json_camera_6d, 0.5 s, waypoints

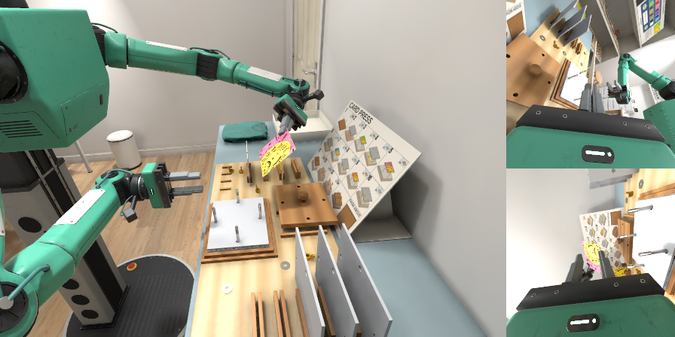R -142 36 666, 100 -8 1, 6 86 51, 30. L 92 -109 800, -32 75 -58, -70 -60 -39, 1. Base. Camera 1360, -7 -86 -51
{"right": {"position": [-0.142, 0.036, 0.666], "rotation": [0.050, 0.504, -0.862, 0.060, 0.860, 0.506], "gripper": 0.030}, "left": {"position": [0.092, -0.109, 0.800], "rotation": [0.639, -0.277, -0.718, -0.700, -0.598, -0.392], "gripper": 0.001}, "base": [0.000, 0.000, 0.000]}

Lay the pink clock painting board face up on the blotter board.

{"right": {"position": [-0.141, 0.033, 0.665], "rotation": [0.051, 0.509, -0.859, 0.071, 0.856, 0.512], "gripper": 0.030}, "left": {"position": [0.026, -0.037, 0.747], "rotation": [0.871, 0.104, -0.481, -0.180, -0.842, -0.508], "gripper": 0.000}, "base": [0.000, 0.000, 0.000]}
